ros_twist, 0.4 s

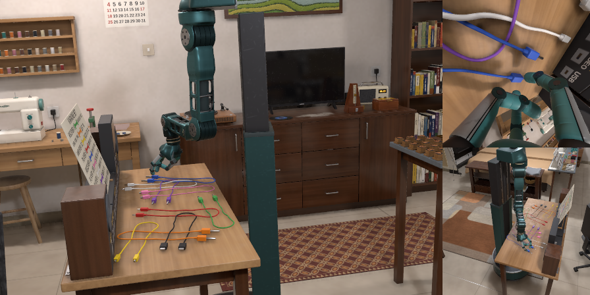R 332 -269 29, 56 -13 -82, 80 -18 58, 37, tips 0 30 106, 22 13 153, -22 13 153. Base. Camera -52 1838 628, 5 -97 -23, -100 -4 -5

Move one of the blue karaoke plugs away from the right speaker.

twist: {linear: {x: 0.001, y: 0.000, z: -0.003}, angular: {x: 0.00, y: 0.00, z: 0.00}}
gripper: {position: 0.037}
thumb: {thumb_x: 0.000, thumb_y: 0.000, thumb_z: 0.000}
index: {index_x: 0.000, index_y: 0.000, index_z: 0.000}
middle: {middle_x: 0.000, middle_y: 0.000, middle_z: 0.000}
cmd_vel: {linear: {x: 0.000, y: 0.000}, angular: {z: 0.000}}
